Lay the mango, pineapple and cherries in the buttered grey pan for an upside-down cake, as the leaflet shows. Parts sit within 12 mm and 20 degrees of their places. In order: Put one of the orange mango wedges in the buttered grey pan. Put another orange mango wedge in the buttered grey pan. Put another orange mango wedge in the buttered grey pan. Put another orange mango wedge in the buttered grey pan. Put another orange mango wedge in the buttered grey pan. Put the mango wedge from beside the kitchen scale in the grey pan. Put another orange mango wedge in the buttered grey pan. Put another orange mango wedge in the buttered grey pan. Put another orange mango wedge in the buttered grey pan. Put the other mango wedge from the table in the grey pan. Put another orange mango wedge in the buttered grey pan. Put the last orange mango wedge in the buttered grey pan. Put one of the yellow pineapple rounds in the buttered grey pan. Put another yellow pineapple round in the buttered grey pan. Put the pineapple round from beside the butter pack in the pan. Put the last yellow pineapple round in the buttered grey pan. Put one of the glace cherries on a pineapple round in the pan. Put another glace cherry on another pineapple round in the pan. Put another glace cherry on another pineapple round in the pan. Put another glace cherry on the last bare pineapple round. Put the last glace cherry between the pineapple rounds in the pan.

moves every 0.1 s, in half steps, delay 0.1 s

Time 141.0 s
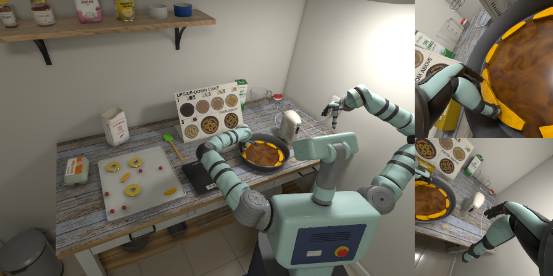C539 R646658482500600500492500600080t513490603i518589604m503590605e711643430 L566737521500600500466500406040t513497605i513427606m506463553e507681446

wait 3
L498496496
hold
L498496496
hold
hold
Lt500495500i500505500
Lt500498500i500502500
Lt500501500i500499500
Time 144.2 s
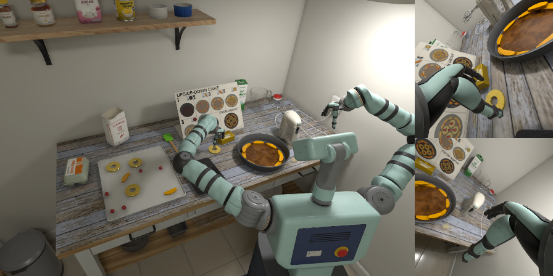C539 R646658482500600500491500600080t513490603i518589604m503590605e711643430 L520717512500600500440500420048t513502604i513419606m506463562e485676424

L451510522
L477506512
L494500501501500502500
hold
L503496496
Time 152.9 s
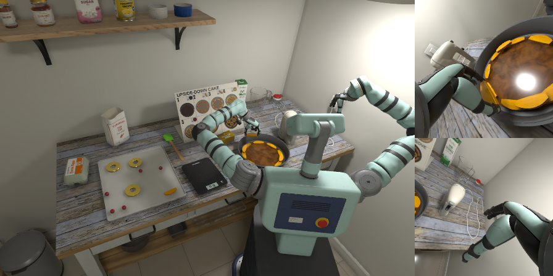C539 R662658503500600500509500600080t513490603i518589604m503590605e717643440 L574719532500600500400500499039t513495605i513425605m506462553e501680482

hold
hold
hold
L513490485500508500500
L530484471500516500500
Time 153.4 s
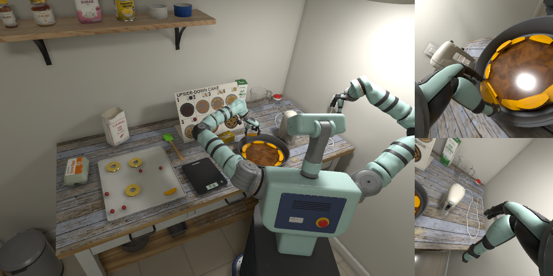C539 R662658503500600500509500600080t513490603i518589604m503590605e717643441 L575719532500600500400500500039t513495605i513425605m506462553e502680482

L546486466500522500500
L558492469500528500500
L569498490500532500500
L574508519500530500500
L562532543500522500500
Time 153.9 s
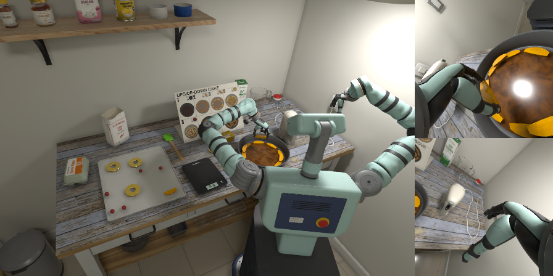C539 R662658503500600500509500600080t513490603i518589604m503590605e717643441 L590717527500600500403500525039t513495605i513425605m506462553e515682490

L542554553500514500500
L522564538
L507566519502502499500
L499552507e513526503
L497534499
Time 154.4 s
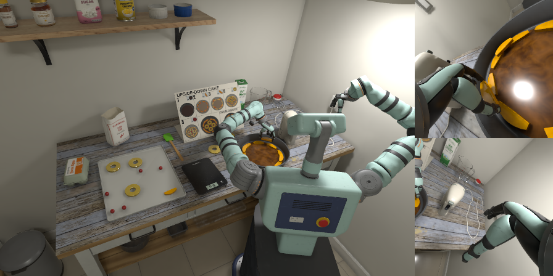C539 R663658503500600500509500600080t513490603i518589604m503590605e717643441 L598732536500600499406500534039t513495605i513425605m506462553e528691494

L499514498
L499502498
hold
hold
Lt501494500i500506500
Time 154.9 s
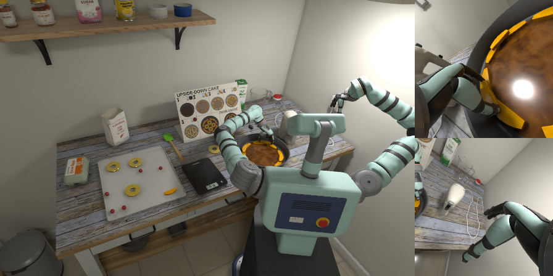C539 R662658503500600500509500600080t513490603i518589604m503590605e717643441 L598737537500600500406500534039t513495605i513425605m506462553e528692494

Lt500498500i500502500
Lt500501500i500499500
Lt500501500i500499500
Lt500502500i500498500
Lt500502500i500498500
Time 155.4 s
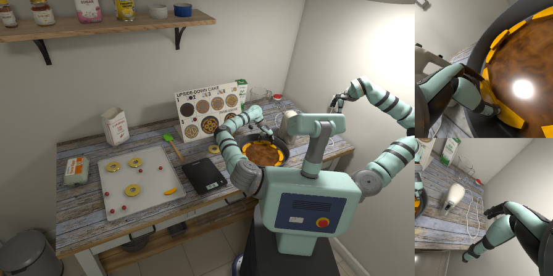C539 R662658503500600500509500600080t513490603i518589604m503590605e717643441 L598737537500600500406500534044t513498604i513422605m506462553e528692494

Lt500505500i500495500m500500501
Li500496500m500501505
Li500498500m500500505
Lm500500505
L499494498m500500505
L499478498
L498456496
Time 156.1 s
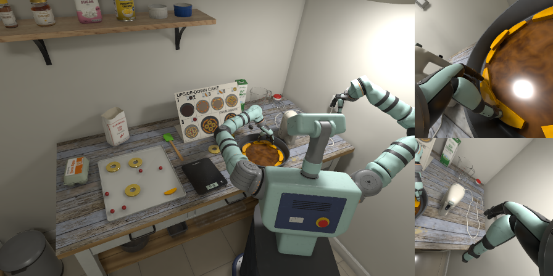C539 R662658503500600500509500600080t513490603i518589604m503590605e717643441 L598736537500600499406500534049t513502604i513419605m506463560e528692494

L496434493
L495422485m500500501
L486428467
L478446451
L478478451500500500500
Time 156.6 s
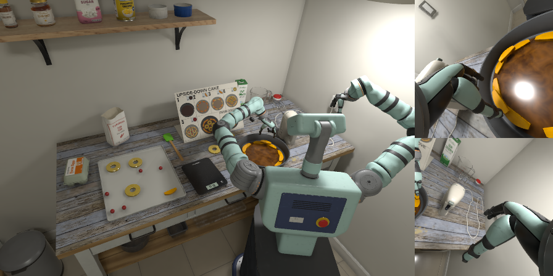C539 R663658503500600500509500600080t513490603i518589604m503590605e717643441 L596719532500600500406500534049t513502604i513419605m506463562e521683492

L482506460
L488510477
hold
hold
L501498497
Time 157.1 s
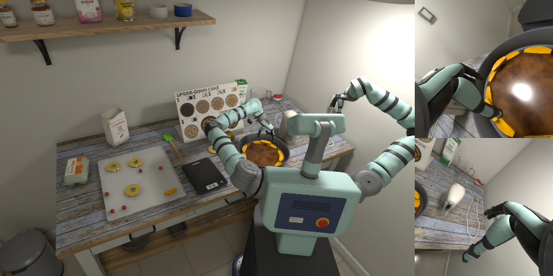C539 R662658503500600500509500600080t513490603i518589604m503590605e717643441 L593719525500600500406500534049t513502604i513419605m506463562e516683490

hold
hold
B496499504
B484496514
B469492528
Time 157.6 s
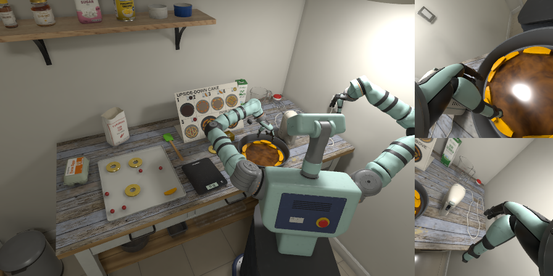C539 R661659503500600499507501600080t513490603i518589604m503590605e717643440 L591720523500600499405500532049t513502604i513419605m506463562e514683485

B458489539
B453488544
B454489542
B462491535
B475494523
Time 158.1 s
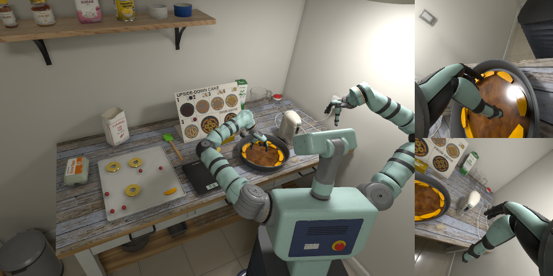C539 R648657483500600500492500600080t513490603i518589604m503590605e713643433 L576718494500600501402500518049t513502604i513419605m506463562e506683448

hold
hold
hold
hold
hold
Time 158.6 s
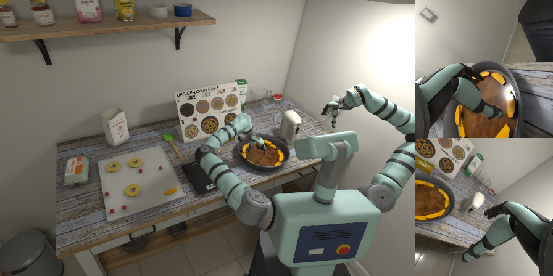C539 R647658484500600499491501600080t513490603i518589604m503590605e712643432 L575720493500600500401500516049t513502604i513419605m506463562e505683444

hold
hold
hold
hold
hold
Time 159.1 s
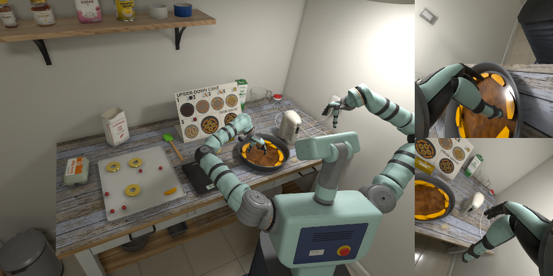C539 R647658484500600499491501600080t513490603i518589604m503590605e712643432 L575719493500600500401500516049t513502604i513419605m506463562e505683444

L481488489502494499500
L458484483504486500500
L435486477506480499500
L414490471506476499500
L401494467507474501500
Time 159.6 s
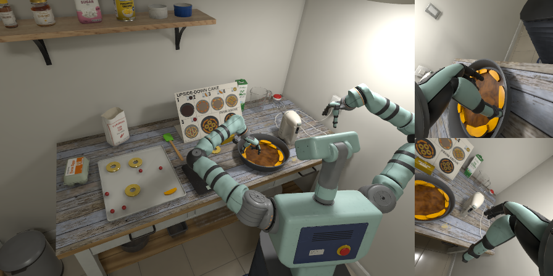C539 R647658483500600500491500600080t513490603i518589604m503590605e712643432 L561717488500600505400500502049t513502604i513419605m506463562e493682433

L396496467507474501500
L397496464507474501500
L397496464505476502500e454474409
L395498465505480502500
L396498467505482502500
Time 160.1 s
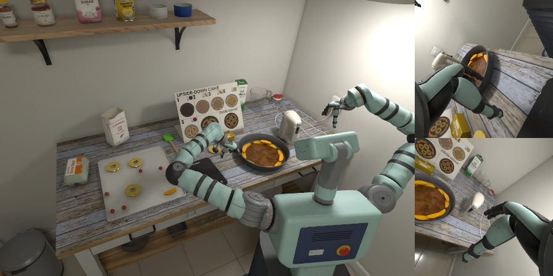C539 R647658483500600500491500600080t513490603i518589604m503590605e712643432 L532717480498599512402500479049t513502604i513419605m506463562e477676407

L396498467503482501500
L396498467503486501500
L401500467504488503500
L409502470502490504500
L428506476501494502500
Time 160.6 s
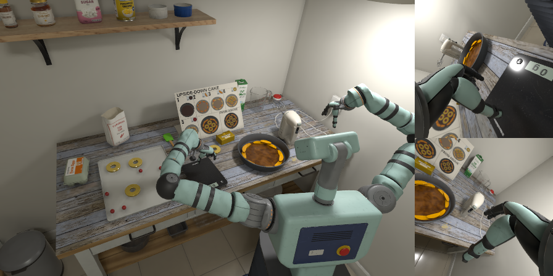C539 R647658483500600500491500600080t513490603i518589604m503590605e712643432 L504717472495599515406501466049t513502604i513419605m506463562e475669388

L449510483501496502500
L475506490
L493500495
hold
hold
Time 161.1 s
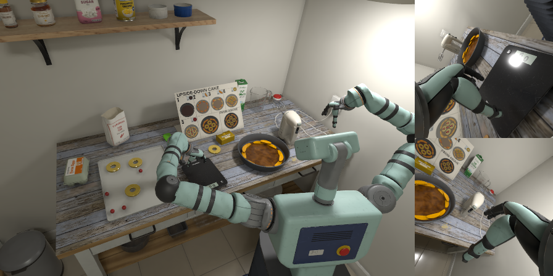C539 R647658483500600500491500600080t513490603i518589604m503590605e712643432 L496719469494599515407500464049t513502604i513419605m506463562e475667385

hold
hold
L504498498
L506498499
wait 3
L501496497 B499503505
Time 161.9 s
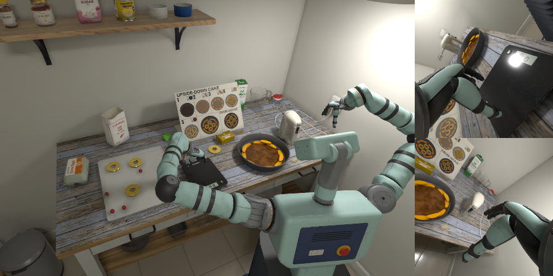C539 R647658483500600500491500600080t513490603i518589604m503590605e712643432 L497719470494599515407500464049t513502604i513419605m506463562e475667385

B497512519
B493522536
B491529547
B491530548
B493524539
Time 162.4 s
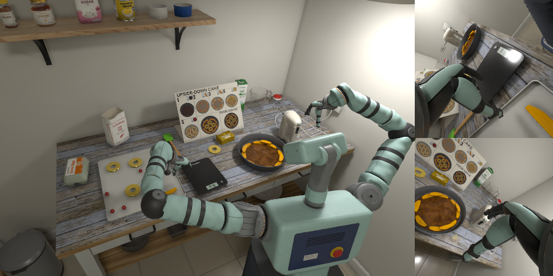C539 R618658482501600500477500597080t513490603i518589604m503590605e691643440 L471720448493599514412500452049t513502604i513419605m506463562e462667362

B496513522
hold
hold
hold
hold
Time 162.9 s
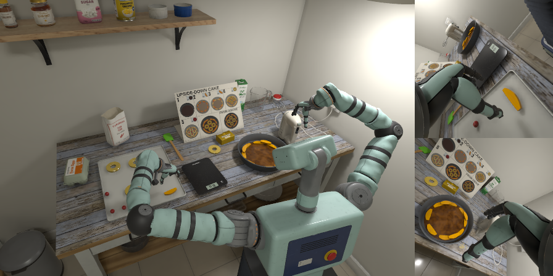C539 R613658482500600499474501597080t513490603i518589604m503590605e685643442 L467719443491599514414499449049t513502604i513419605m506463562e459668355

hold
hold
hold
hold
L505522502
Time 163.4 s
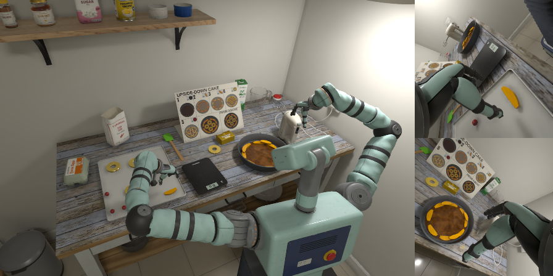C539 R611658481500600500474500596080t513490603i518589604m503590605e685643442 L466719442492599514414500449049t513502604i513419605m506463562e459667355

L504550503500498500500
L503566501
L502570499500498500500
L502558499
L504538498
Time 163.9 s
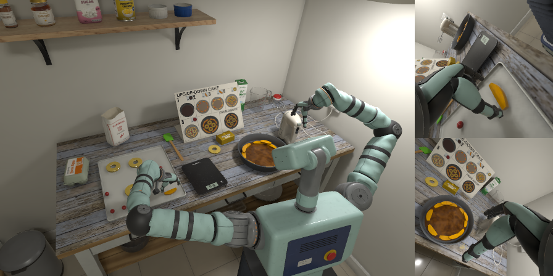C539 R611658481500600500474500596080t513490603i518589604m503590605e685643442 L466736443492599513415500447049t513502604i513419605m506463562e457672358

L504518498
hold
hold
Lt500497500i500503500
Lt500495500i500506500
hold
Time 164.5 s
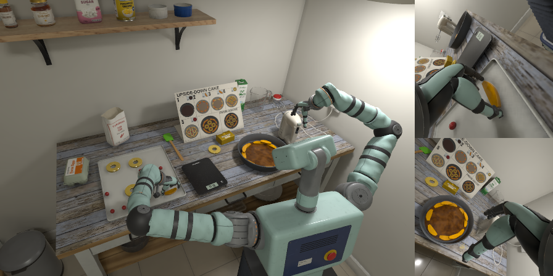C539 R611658481500600500474500596080t513490603i518589604m503590605e685643442 L466739443492599513415500447047t513501605i513420605m506463562e457673358

Lt500495500i500505500
Lt500499500i500501500
Lt500495500i500505500m500500499
Lt500492501i500509501m500500497
hold
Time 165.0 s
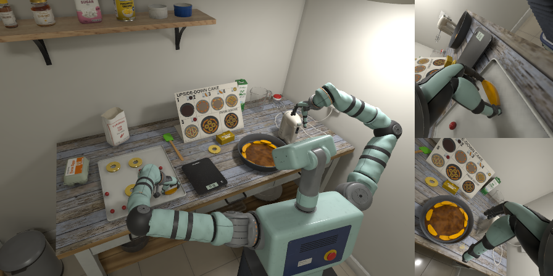C539 R611658481500600500474500596080t513490603i518589604m503590605e685643442 L466739443492599513415500447041t513497604i513424605m506463562e457673358

Lt500491500i500510500m500500497
L502490499m500500497
L502480499t500491500
L503470496i501508500m500500497
L503464496
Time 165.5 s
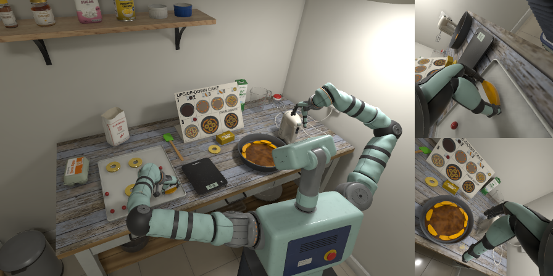C539 R611658481500600500474500596080t513490603i518589604m503590605e685643442 L466737443492599513415500447039t513497605i512427605m506463557e457672357

L502460499
L502460499m500500498
L502474499
hold
Lt501491500m500499498
